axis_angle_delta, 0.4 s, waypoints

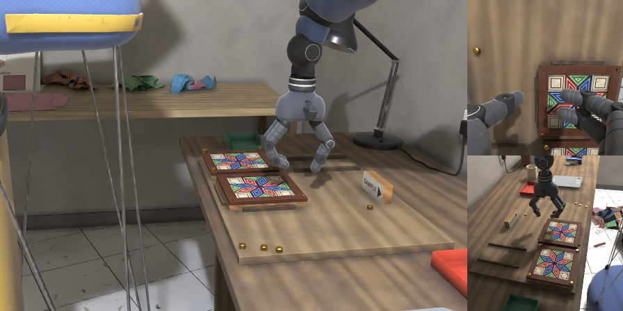R 547 15 100, -1 0 -100, -98 20 1, 54, tips 0 -46 174, 15 32 160, -15 30 160. Camera 3 -1044 497, 33 89 -30, 94 -34 3

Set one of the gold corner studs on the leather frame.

position: 2.8 -1.9 0.0; rotation: -0.31 -0.15 -0.94 1.3; gripper: 2.7; thumb: 0.0 1.7 -1.5; index: 0.0 -1.2 0.0; middle: 0.0 -1.1 0.0
